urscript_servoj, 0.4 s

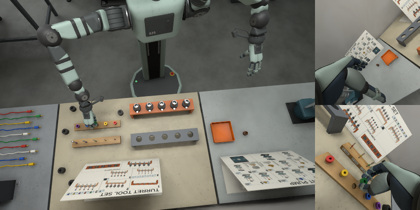R joints 138 61 -8 105 4 16 -52, 453 -459 75, 0 1 -100, 98 -19 0, 12, tips 12 26 104, 20 51 105, 5 52 105, -8 34 51. L joints 155 -14 -59 124 -56 -11 -15, 430 344 355, 0 0 -100, -100 0 0, 81, tips 13 10 103, 18 -89 104, 3 -89 105, -11 -90 102. Torso joints 760. Base. Camera 785 -162 1087, -33 7 -94, 23 97 0
servoj([2.4001, 1.0687, -0.1448, 1.8369, 0.0730, 0.2716, -0.9074]) # right
rq_move(216) # right
set_thumb([0.012, 0.026, 0.104]) # right
set_index([0.020, 0.051, 0.105]) # right
set_middle([0.005, 0.052, 0.105]) # right
set_ring([-0.008, 0.034, 0.051]) # right
servoj([2.7137, -0.2493, -1.0291, 2.1605, -0.9775, -0.1889, -0.2637]) # left
rq_move(0) # left
set_thumb([0.013, 0.010, 0.103]) # left
set_index([0.018, -0.089, 0.104]) # left
set_middle([0.003, -0.089, 0.105]) # left
set_ring([-0.011, -0.090, 0.102]) # left
set_torso([0.760])
set_base([0.000, 0.000, 0.0000])

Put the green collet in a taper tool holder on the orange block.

servoj([2.6251, 0.9078, -0.1081, 2.0986, 0.2619, 0.3051, -0.7475]) # right
rq_move(255) # right
set_thumb([0.013, 0.036, 0.101]) # right
set_index([0.019, 0.046, 0.104]) # right
set_middle([0.005, 0.046, 0.103]) # right
set_ring([-0.008, 0.034, 0.048]) # right
servoj([2.7108, -0.2489, -1.0272, 2.1589, -0.9765, -0.1867, -0.2621]) # left
set_base([0.000, 0.000, -0.0001])
